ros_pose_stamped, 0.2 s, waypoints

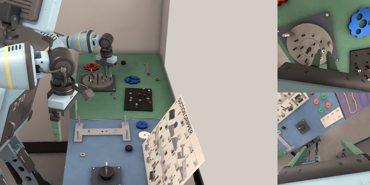R 436 -345 390, 0 0 -100, 0 -100 0, 110. L 264 614 63, 0 1 -100, 98 -19 0, 19. Base. Camera 833 -1208 1047, -18 85 -50, 97 23 4
right_pose: {position: {x: 0.4355, y: -0.3447, z: 0.3903}, orientation: {x: -1.000, y: 0.000, z: 0.000, w: 0.000}}
right_gripper: {position: 0.1100}
left_pose: {position: {x: 0.2638, y: 0.6142, z: 0.0628}, orientation: {x: -0.770, y: -0.637, z: -0.004, w: 0.003}}
left_gripper: {position: 0.0190}
base: {forward: 0.0000, left: 0.0000, turn_left: 0.000}

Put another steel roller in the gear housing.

right_pose: {position: {x: 0.4356, y: -0.3449, z: 0.3899}, orientation: {x: -1.000, y: 0.000, z: 0.000, w: 0.000}}
left_pose: {position: {x: 0.2719, y: 0.6102, z: 0.0968}, orientation: {x: -0.771, y: -0.637, z: -0.003, w: 0.003}}
left_gripper: {position: 0.0214}
base: {forward: -0.0002, left: 0.0002, turn_left: 0.000}
